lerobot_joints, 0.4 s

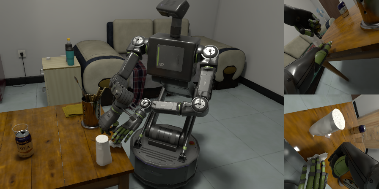R joints 55 4 -42 64 7 -110 53, 565 -140 634, -37 -13 -92, 80 -55 -24, 0, tips 21 44 80, 17 48 125, 6 44 74, -10 40 66, -22 39 60. L joints 47 7 -90 89 -6 -70 83, 469 -103 540, 29 -8 -95, -93 22 -30, 25, tips 55 -104 74, 27 -143 96, 4 -145 109, -17 -144 97, -40 -123 85. Torso joints 195. Camera 1427 360 1323, -84 -33 -43, -39 92 5
{"right_j1.pos": 54.7, "right_j2.pos": 3.8, "right_j3.pos": -42.0, "right_j4.pos": 63.7, "right_j5.pos": 7.0, "right_j6.pos": -110.1, "right_j7.pos": 53.5, "right_grip.pos": 0, "right_thumb_x.pos": 20.8, "right_thumb_y.pos": 44.3, "right_thumb_z.pos": 80.5, "right_index_x.pos": 17.1, "right_index_y.pos": 48.1, "right_index_z.pos": 124.6, "right_middle_x.pos": 6.1, "right_middle_y.pos": 43.6, "right_middle_z.pos": 74.4, "right_ring_x.pos": -10.0, "right_ring_y.pos": 40.2, "right_ring_z.pos": 66.1, "right_little_x.pos": -22.1, "right_little_y.pos": 38.8, "right_little_z.pos": 59.8, "left_j1.pos": 47.3, "left_j2.pos": 7.0, "left_j3.pos": -90.1, "left_j4.pos": 88.7, "left_j5.pos": -6.4, "left_j6.pos": -70.2, "left_j7.pos": 83.5, "left_grip.pos": 26, "left_thumb_x.pos": 55.0, "left_thumb_y.pos": -104.1, "left_thumb_z.pos": 73.9, "left_index_x.pos": 26.6, "left_index_y.pos": -143.3, "left_index_z.pos": 96.4, "left_middle_x.pos": 3.6, "left_middle_y.pos": -145.5, "left_middle_z.pos": 109.4, "left_ring_x.pos": -17.4, "left_ring_y.pos": -144.2, "left_ring_z.pos": 97.4, "left_little_x.pos": -39.9, "left_little_y.pos": -123.0, "left_little_z.pos": 84.9, "t1.pos": 195.2}

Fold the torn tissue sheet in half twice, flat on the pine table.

{"right_j1.pos": 54.7, "right_j2.pos": 3.8, "right_j3.pos": -42.0, "right_j4.pos": 63.8, "right_j5.pos": 7.0, "right_j6.pos": -110.1, "right_j7.pos": 53.5, "right_grip.pos": 0, "right_thumb_x.pos": 20.7, "right_thumb_y.pos": 44.2, "right_thumb_z.pos": 79.8, "right_index_x.pos": 17.4, "right_index_y.pos": 48.4, "right_index_z.pos": 125.1, "right_middle_x.pos": 6.4, "right_middle_y.pos": 43.0, "right_middle_z.pos": 75.1, "right_ring_x.pos": -9.8, "right_ring_y.pos": 40.2, "right_ring_z.pos": 66.7, "right_little_x.pos": -22.6, "right_little_y.pos": 38.4, "right_little_z.pos": 60.0, "left_j1.pos": 52.9, "left_j2.pos": 18.3, "left_j3.pos": -93.3, "left_j4.pos": 95.6, "left_j5.pos": 0.6, "left_j6.pos": -53.2, "left_j7.pos": 75.1, "left_grip.pos": 30, "left_thumb_x.pos": 55.1, "left_thumb_y.pos": -104.1, "left_thumb_z.pos": 73.9, "left_index_x.pos": 26.5, "left_index_y.pos": -143.3, "left_index_z.pos": 96.4, "left_middle_x.pos": 4.7, "left_middle_y.pos": -152.9, "left_middle_z.pos": 102.8, "left_ring_x.pos": -17.4, "left_ring_y.pos": -144.2, "left_ring_z.pos": 97.6, "left_little_x.pos": -39.9, "left_little_y.pos": -123.0, "left_little_z.pos": 84.8, "t1.pos": 195.3}
